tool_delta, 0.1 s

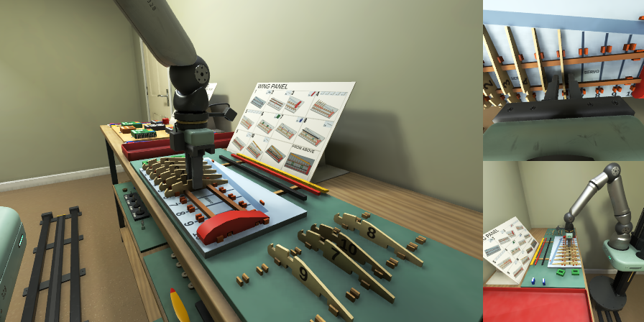R -102 202 489, 0 100 0, 56 0 -83, 18. Camera 250, 0 30 95, 100 -1 0

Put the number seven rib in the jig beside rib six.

R500502484500500501500
